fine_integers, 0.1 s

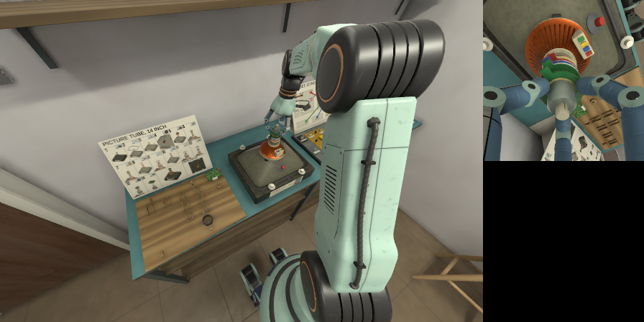R 456 -212 289, -1 9 -100, -47 88 8, 34, tips 0 -25 146, 22 11 146, -22 12 145. Base. Camera 42 174 739, 56 -29 -77, -46 -89 0
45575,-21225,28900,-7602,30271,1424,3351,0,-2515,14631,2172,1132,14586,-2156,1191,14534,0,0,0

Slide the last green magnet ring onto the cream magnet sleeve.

45575,-21101,28329,-7596,30539,439,1901,0,-1501,14248,849,558,14029,-978,550,14009,-5,8,1
